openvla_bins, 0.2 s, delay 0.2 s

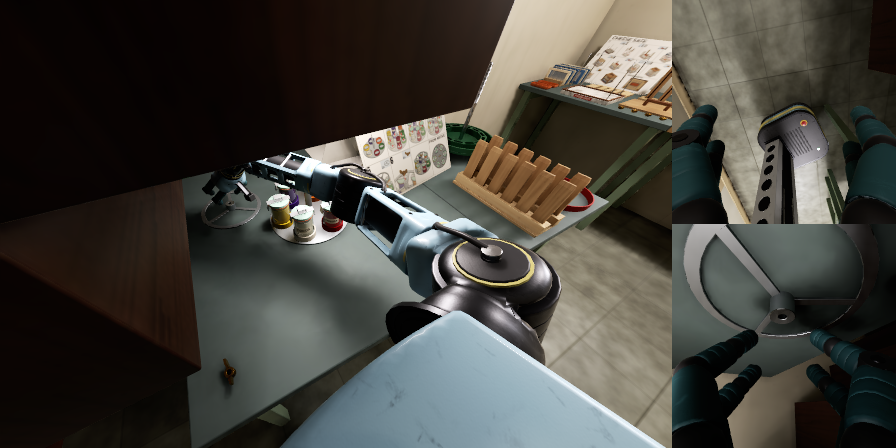R -342 -99 710, -51 30 81, -57 59 -57, 44, tips 18 -30 131, 19 30 131, -19 30 131, -19 -30 131. L -450 512 39, 0 69 72, -30 -69 66, 112, tips 19 66 131, 19 -66 131, -19 -66 131, -19 66 131. Base. Head -47 46. Camera 515, 0 -69 -72

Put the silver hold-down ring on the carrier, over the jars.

125 134 137 128 128 128 75 128 129 128 128 127 128 128 127 128 128 128 128 128 128 128 128 128 128 255 128 128 128 128 128 128 128 128 128 128 128 128 128 128 128 128 128
